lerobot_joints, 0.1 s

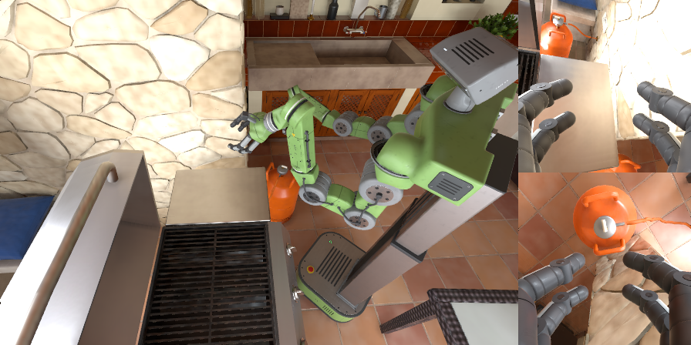R joints 2 41 20 41 135 126 34, 663 -215 910, 0 0 -100, -18 98 0, 35, tips 19 -26 147, 18 25 147, -18 26 147, -18 -25 146. L joints 16 1 86 79 111 155 -126, 537 340 1303, 73 26 -63, 58 -73 37, 61, tips 18 38 146, 18 -38 146, -18 -38 147, -18 38 146. Torso joints 732. Camera 74 765 1860, 41 -49 -77, -75 -66 2
{"right_j1.pos": 1.6, "right_j2.pos": 40.9, "right_j3.pos": 19.5, "right_j4.pos": 40.7, "right_j5.pos": 135.5, "right_j6.pos": 125.9, "right_j7.pos": 33.8, "right_grip.pos": 28, "right_thumb_x.pos": 18.6, "right_thumb_y.pos": -25.8, "right_thumb_z.pos": 146.8, "right_index_x.pos": 18.4, "right_index_y.pos": 25.5, "right_index_z.pos": 146.6, "right_middle_x.pos": -18.4, "right_middle_y.pos": 25.6, "right_middle_z.pos": 146.8, "right_ring_x.pos": -18.4, "right_ring_y.pos": -25.3, "right_ring_z.pos": 146.3, "left_j1.pos": 15.7, "left_j2.pos": 0.9, "left_j3.pos": 85.8, "left_j4.pos": 79.4, "left_j5.pos": 110.7, "left_j6.pos": 154.5, "left_j7.pos": -126.1, "left_grip.pos": 48, "left_thumb_x.pos": 17.9, "left_thumb_y.pos": 38.3, "left_thumb_z.pos": 146.4, "left_index_x.pos": 18.4, "left_index_y.pos": -38.3, "left_index_z.pos": 146.5, "left_middle_x.pos": -18.4, "left_middle_y.pos": -37.8, "left_middle_z.pos": 146.5, "left_ring_x.pos": -18.4, "left_ring_y.pos": 38.0, "left_ring_z.pos": 146.2, "t1.pos": 731.8}

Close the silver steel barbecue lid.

{"right_j1.pos": 1.6, "right_j2.pos": 40.9, "right_j3.pos": 19.5, "right_j4.pos": 40.6, "right_j5.pos": 135.5, "right_j6.pos": 125.9, "right_j7.pos": 33.9, "right_grip.pos": 28, "right_thumb_x.pos": 18.1, "right_thumb_y.pos": -25.1, "right_thumb_z.pos": 146.8, "right_index_x.pos": 18.4, "right_index_y.pos": 25.4, "right_index_z.pos": 146.3, "right_middle_x.pos": -18.4, "right_middle_y.pos": 25.4, "right_middle_z.pos": 146.1, "right_ring_x.pos": -18.4, "right_ring_y.pos": -25.4, "right_ring_z.pos": 146.2, "left_j1.pos": 21.3, "left_j2.pos": 5.5, "left_j3.pos": 88.7, "left_j4.pos": 73.8, "left_j5.pos": 108.6, "left_j6.pos": 157.5, "left_j7.pos": -123.5, "left_grip.pos": 48, "left_thumb_x.pos": 18.0, "left_thumb_y.pos": 38.5, "left_thumb_z.pos": 146.4, "left_index_x.pos": 18.4, "left_index_y.pos": -38.6, "left_index_z.pos": 146.5, "left_middle_x.pos": -18.4, "left_middle_y.pos": -38.8, "left_middle_z.pos": 146.5, "left_ring_x.pos": -18.4, "left_ring_y.pos": 38.4, "left_ring_z.pos": 146.3, "t1.pos": 731.6}
